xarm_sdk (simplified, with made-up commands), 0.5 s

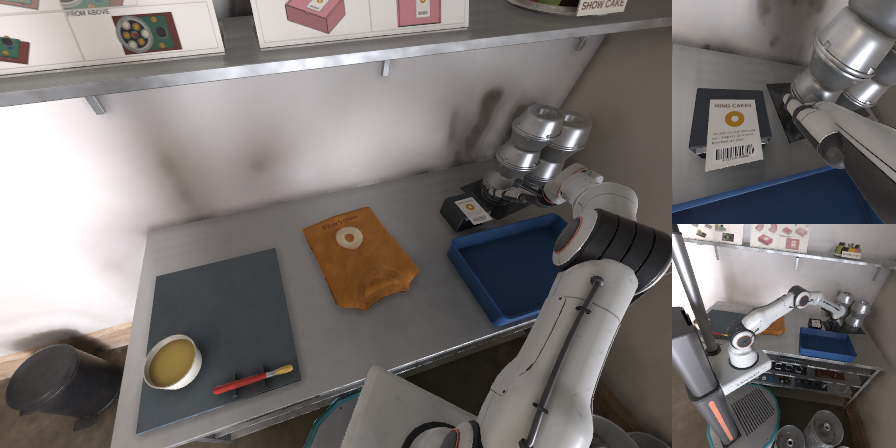R 831 -53 903, -20 14 -97, 97 14 -19, 25, tips 79 147 106, 38 196 147, 6 191 166, -25 205 139, -56 175 121. Base. Head 26 50. Camera 12 190 1646, 58 28 -77, 44 -90 0
arm.set_servo_cartesian([831.3, -53.4, 902.8, -169.2, -9.4, 96.3])
arm.set_gripper_position(155)
arm.move_thumb(78.6, 147.4, 106.1)
arm.move_index(37.5, 196.0, 146.8)
arm.move_middle(5.8, 191.2, 166.4)
arm.move_ring(-25.5, 204.9, 139.1)
arm.move_little(-56.3, 174.7, 120.6)
base.move(0.0, 0.0, 0.0)
head.move(26.1, 50.0)

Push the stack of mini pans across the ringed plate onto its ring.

arm.set_servo_cartesian([807.1, -60.0, 918.5, -169.3, -9.4, 96.4])
arm.set_gripper_position(159)
arm.move_thumb(78.4, 146.8, 106.2)
arm.move_index(37.7, 201.2, 140.3)
arm.move_middle(6.0, 190.6, 166.1)
arm.move_ring(-24.9, 205.0, 138.9)
arm.move_little(-56.2, 174.8, 120.4)
